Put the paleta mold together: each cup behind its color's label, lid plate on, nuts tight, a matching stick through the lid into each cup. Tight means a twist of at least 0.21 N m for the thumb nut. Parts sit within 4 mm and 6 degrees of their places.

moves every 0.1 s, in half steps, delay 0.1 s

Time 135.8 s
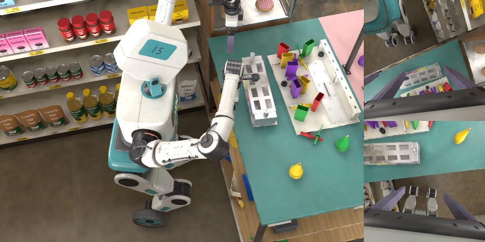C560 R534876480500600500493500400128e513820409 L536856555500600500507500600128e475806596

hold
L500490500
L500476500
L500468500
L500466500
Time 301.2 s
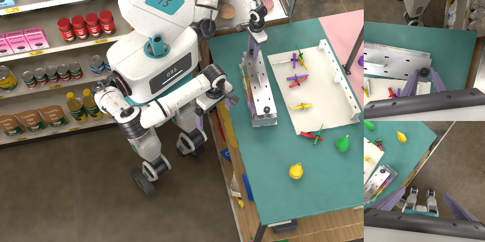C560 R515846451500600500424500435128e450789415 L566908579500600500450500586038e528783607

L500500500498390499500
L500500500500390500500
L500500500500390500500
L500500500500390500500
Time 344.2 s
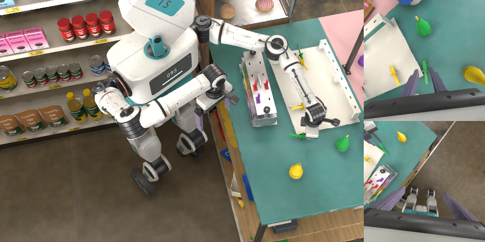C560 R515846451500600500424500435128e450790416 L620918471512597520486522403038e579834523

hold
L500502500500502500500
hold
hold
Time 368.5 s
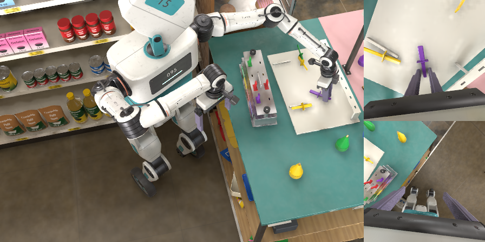C560 R515846451500600500424500435128e450789416 L651931525518598488556500583025e580838571

L493466504499500498513
L484452512491500487500
L473448521483500474500
L465458527476500463500
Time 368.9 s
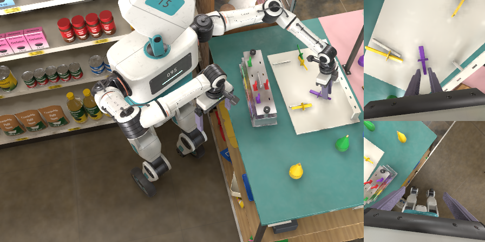C560 R515846451500600500424500435128e450789416 L650925527522597486556499583025e578835579

L460468528470500455500
L451478529469502457500
Re502500501 L442484532473502465500e413490584
L451498525482502478500
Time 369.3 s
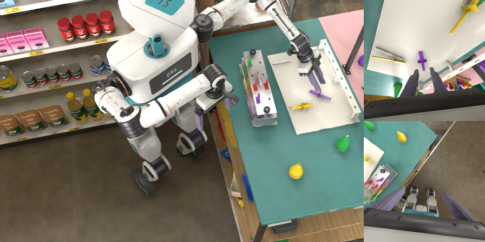C560 R515846451500600500424500435128e450789416 L641917533550580468555499583038e560831605

L477518506
L499526498
L505516497500500500500
hold
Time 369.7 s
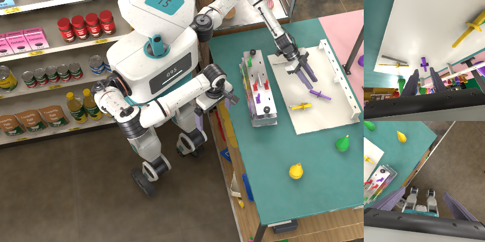C560 R515846451500600500424500435128e450789416 L635919536558572461556500583038e553831611

hold
hold
L500500500
hold
hold
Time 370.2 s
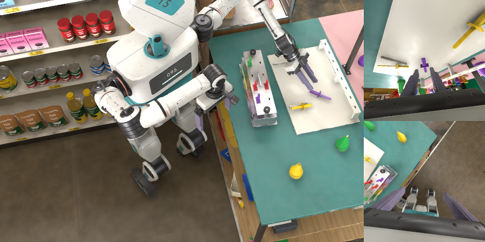C560 R515846451500600500424500435128e450789416 L635920536558572461556500583038e554832611

L507516498
L512532495
L513536491
L513536491
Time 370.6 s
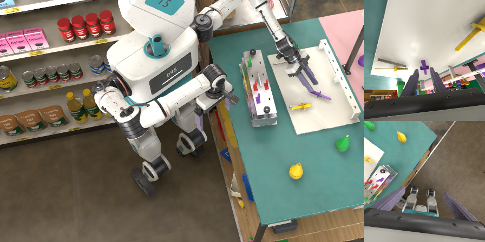C560 R515846451500600500424500435128e450789416 L636924535558572461556500583038e556832609

L511532493
L510526495
L505516497
hold
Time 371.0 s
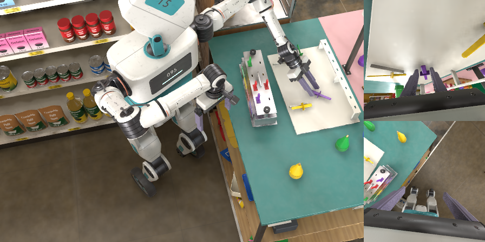C560 R515846451500600500424500435128e450789416 L639931534558572461556500583038e561834604

hold
L500498500500500500472
L500500500
hold
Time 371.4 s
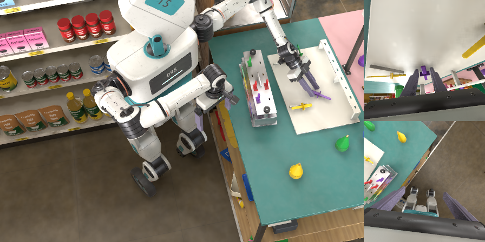C560 R515846451500600500424500435128e450789416 L639931534558572461556500583037e562834603

hold
hold
hold
L500500500500500500494
L500500500500500500504
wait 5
L498482499
L498462499
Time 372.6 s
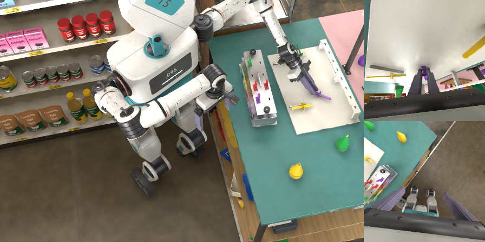C560 R515846451500600500424500435128e450789416 L639930534558572461556500583015e562834603

L494448498498498506500
L489440495498498512500
L481446492498498520500
L474460490497496530500
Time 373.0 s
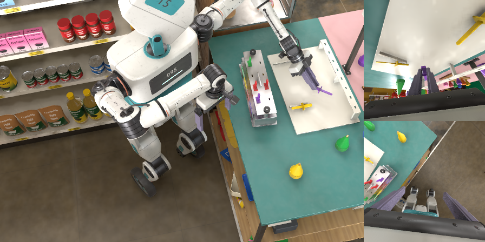C560 R515846451500600500424500435128e450789416 L637918533554575461555504584015e557831608

L469470486497496537500
L467474484496496541500
L458470481497492551500
L444464477501488565500
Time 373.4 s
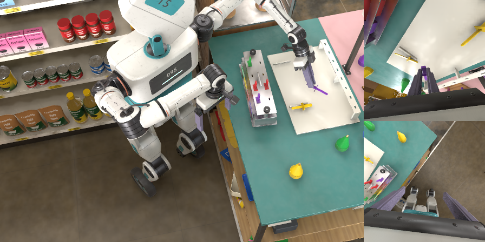C560 R515846451500600500424500435128e450789416 L630912531531587461548521585015e557829608

L435460474505486573500
L430458474511484574500
L428460476517484574500
L428460476521484573500
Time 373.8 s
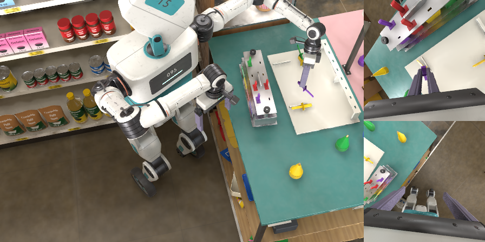C560 R515846451500600500424500435128e450789416 L616902525486593467521536591015e567831598

L430458476526484571500
L432458477531488568500
L434458478531492562500
L436460478532494554500
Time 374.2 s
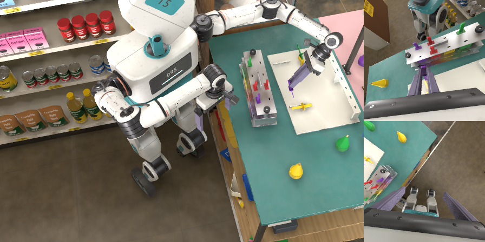C560 R515846451500600500424500435128e450789416 L600893520442579481496520598015e578832579

L436462478528496544500e518494443
L431468473518498529500e506484481
L434476469509498513500
L455500478
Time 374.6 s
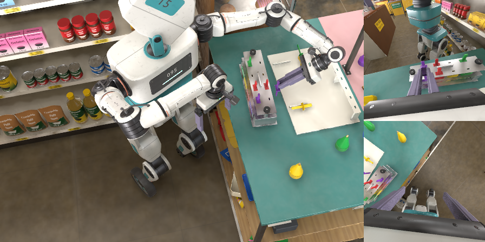C560 R515846451500600500424500435128e450789416 L585885514422562492490501599015e581832567

L479518487
L493516496
L500506500500500500500
hold
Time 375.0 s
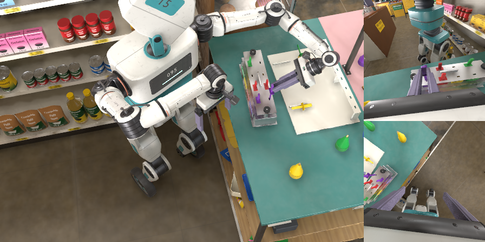C560 R515846451500600500424500435128e450789416 L581887512422561492489500599015e581832569

L500500500
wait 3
L499506502
L498512506500502500500
L499516504
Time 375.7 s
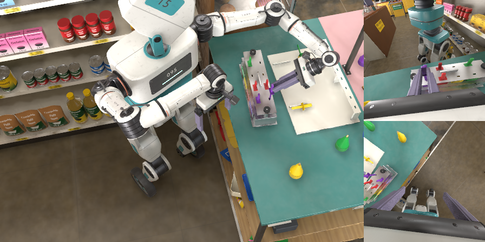C560 R515846451500600500424500435128e450789416 L581887512422562492489500599015e581833569

L499518502
L500528500502500499500
L500538500
L500544500
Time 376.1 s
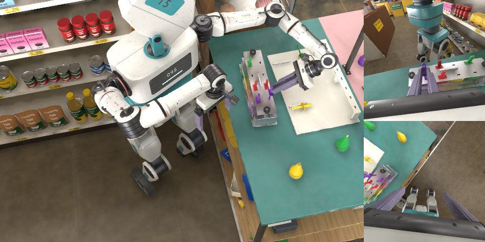C560 R515846451500600500424500435128e450789416 L581892512422562493490499600015e581834568

L500546500
L500540500
L502528501
L500514500
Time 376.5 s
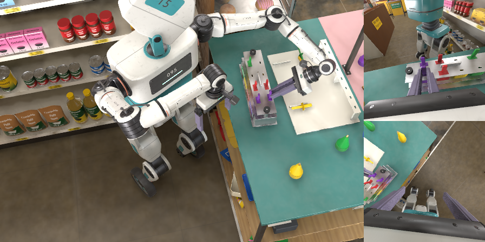C560 R515846451500600500424500435128e450789416 L581902512422562493490499600015e581837566

hold
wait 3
L500500500500500500515
hold
hold
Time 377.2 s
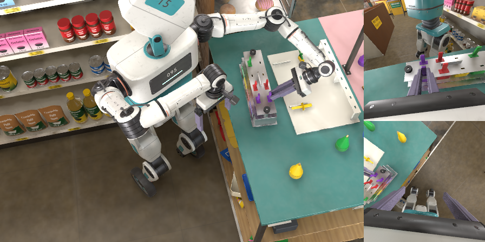C560 R515846451500600500424500435128e450789416 L581903512422562493490499600015e581838566

hold
hold
hold
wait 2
L508486500
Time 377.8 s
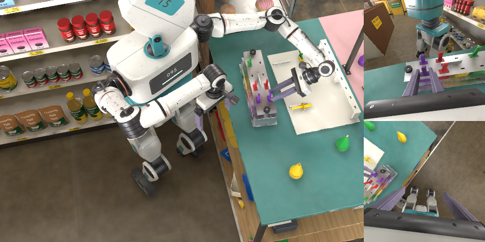C560 R515846451500600500424500435128e450789416 L581903512422562493490499600030e581838566

L516470501
L532458499504502493500
L547460498511504485503
L556488496523506467500e509468465
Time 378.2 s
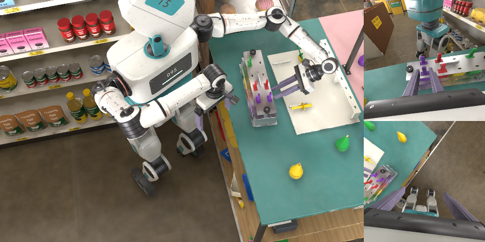C560 R515846451500600500424500435128e450789416 L585898512423564494491498600030e582836565

L561522493533508447500
L561536492536508438500
L561540493534508435500
L561540493531508434500
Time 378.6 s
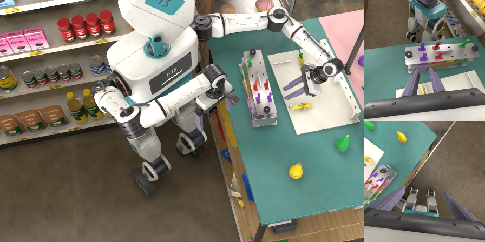C560 R515846451500600500424500435128e450789416 L598900511450585514492479597033e583830558

L561542493528506437500
L557550492519504451500e502500465
L549556492512504468500e502506461
L532550497505502483500
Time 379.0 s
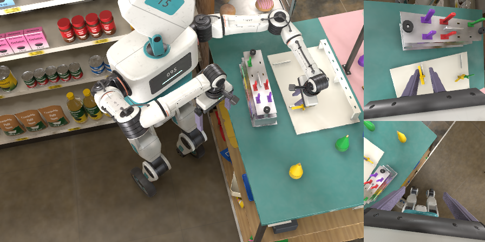C560 R515846451500600500424500435128e450789416 L611910509492594534483465592033e583828551

L511538504
L501520504
L499506502
hold
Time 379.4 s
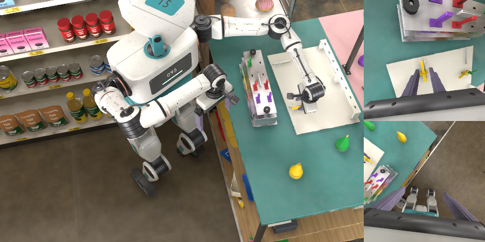C560 R515846451500600500424500435128e450789416 L615918510499593537481464591033e583831548

hold
hold
L500516506499498502500
L501532511
L501540511
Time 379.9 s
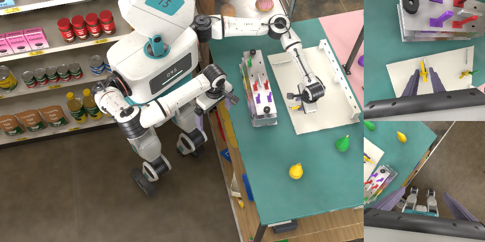C560 R515846451500600500424500435128e450789416 L615919510498593536481464591033e583831548

L500540508
L498536506
L498528506
L501516502
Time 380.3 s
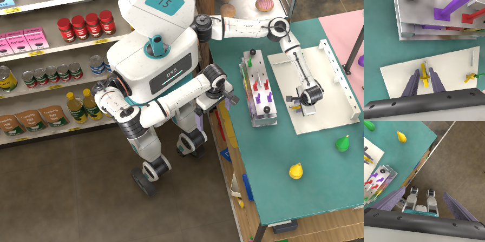C560 R515846451500600500424500435128e450789416 L615928512498593537481464591033e583835548

hold
hold
L500500500500500500467
hold
hold
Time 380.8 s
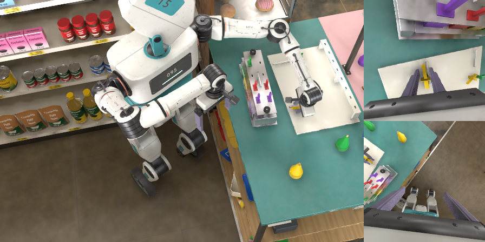C560 R515846451500600500424500435128e450789416 L615930512498593536481464591033e583836548

hold
hold
hold
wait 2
L500482500
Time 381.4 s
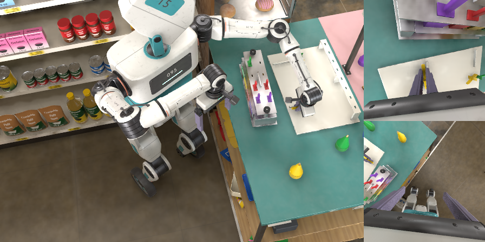C560 R515846451500600500424500435128e450789416 L615930512498593536481464591010e583836548

L497462497
L488450484499496498500
L479448466496488493500
L462466438490468484500e501478490
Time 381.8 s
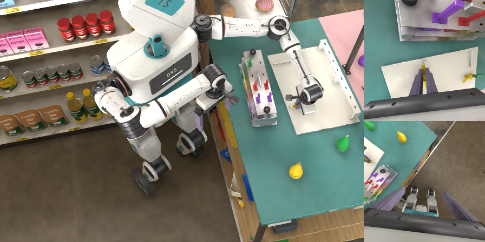C560 R515846451500600500424500435128e450789416 L614923511498593536480465591010e583833550

L449490415484450478500e500486479
L441506407480442477500e499498475
L441512405478440476500e497502474
L441518405477440478500
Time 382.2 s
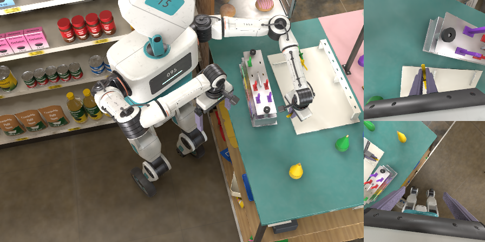C560 R515846451500600500424500435128e450789416 L603919494503597526446480582010e583830546

L443522407478446483500
L449528420484466491500
L459534437493484496500
L476536461
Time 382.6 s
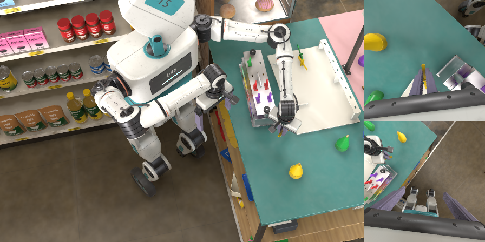C560 R515846451500600500424500435128e450789416 L591924474508599514419499558010e582833536

L491532483
L497520495
hold
hold
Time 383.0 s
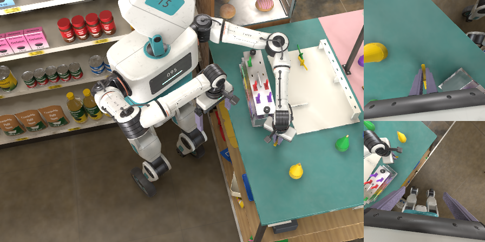C560 R515846451500600500424500435128e450789416 L588931469509599513417500556010e581837530

hold
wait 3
L501504504499500504500
L503510505500500506500e500500500
L501516504
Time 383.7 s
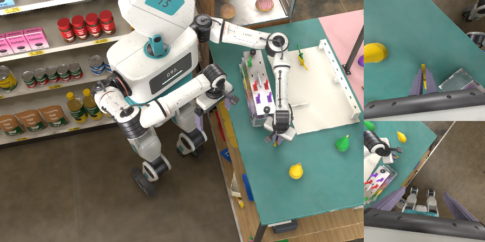C560 R515846451500600500424500435128e450789416 L588931469508599513417499556010e581837531

L500518500499500502500
hold
hold
L500500500
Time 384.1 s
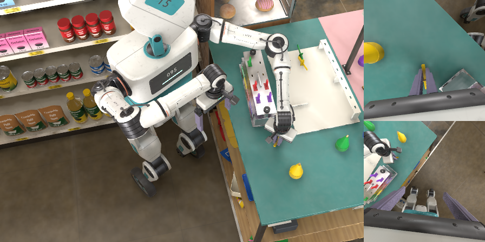C560 R515846451500600500424500435128e450789415 L588934470505599513417497556010e581838530

hold
hold
L500500500500500500515
hold
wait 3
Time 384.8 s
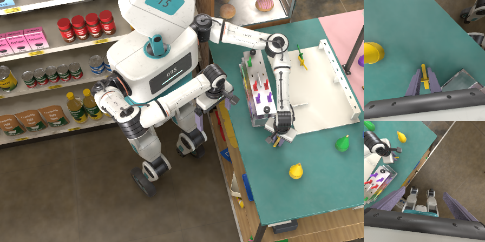C560 R515846451500600500424500435128e450789416 L588934470505599513417497556025e581838530

hold
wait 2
L499484498
L495464494498500501513
L499442498489500507500
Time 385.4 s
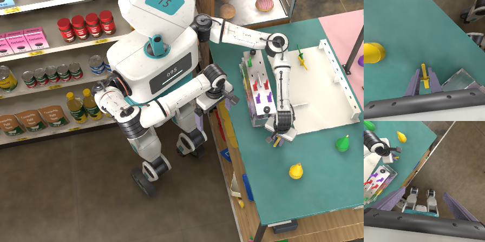C560 R515846451500600500424500435128e450789416 L587932469505599512417497556025e581838530

L503432505476500516500
L510436516460500528500
L517446526447500538500
L523454534439498542500
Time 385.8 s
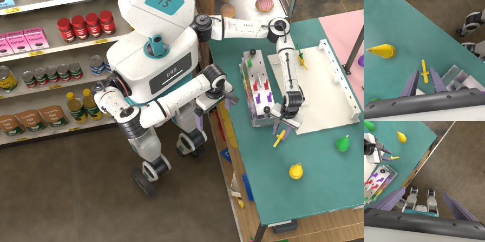C560 R515846451500600500424500435128e450789415 L588918471489599489418497557038e583834546

L528460540437498541500
L530470545438498539500
L534484546441498536500
L531522537457500524500e491528516
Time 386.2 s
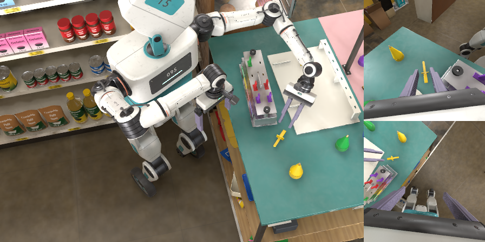C560 R515846451500600500424500435128e450789415 L595910481463576447417499556038e579838574

L520558523477500514500e500530485
L505558506
L495542494
L494520494500500500500
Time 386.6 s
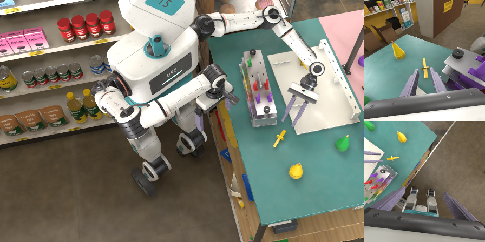C560 R515846451500600500424500435128e450789415 L598920485456562436417500556038e578844574

hold
L500502500
hold
L500500500
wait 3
L495516496499500498500
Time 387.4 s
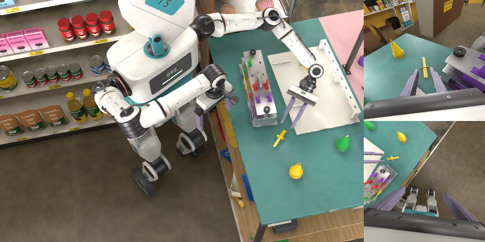C560 R515846451500600500424500435128e450789416 L598922484456563436417500556038e578846573

L490530493
L486538490
L491536487
L491534487e495524490
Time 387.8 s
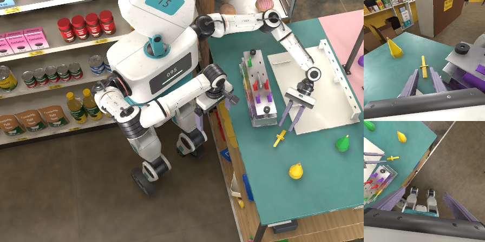C560 R515846451500600500424500435128e450789416 L596927483457563435417501556038e578848572

L493526489e497524491
L497516495e494514498
Le498504501
hold
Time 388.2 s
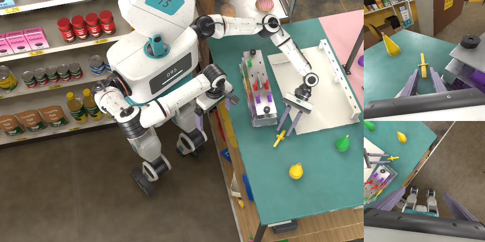C560 R515846451500600500424500435128e450789416 L595933480457563435417501556038e577853570

L500498500500500500472
hold
hold
hold
hold
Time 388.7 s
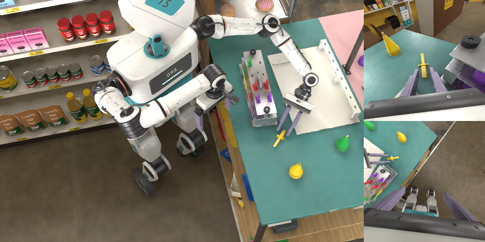C560 R515846451500600500424500435128e450789416 L595933480457563435417501556038e577853570

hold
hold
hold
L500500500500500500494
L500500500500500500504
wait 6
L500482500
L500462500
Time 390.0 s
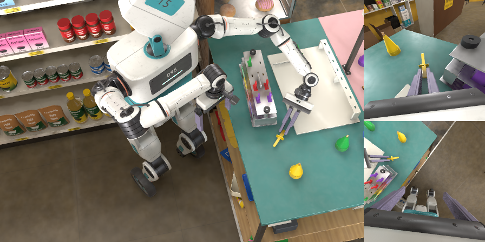C560 R515846451500600500424500435128e450789416 L595933480457563435417501556015e577853570

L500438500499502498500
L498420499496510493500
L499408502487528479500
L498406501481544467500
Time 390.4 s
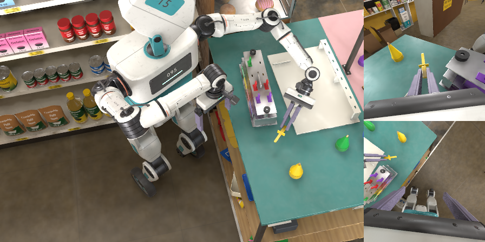C560 R515846451500600500424500435128e450789416 L595920480457563436419504558015e577847575

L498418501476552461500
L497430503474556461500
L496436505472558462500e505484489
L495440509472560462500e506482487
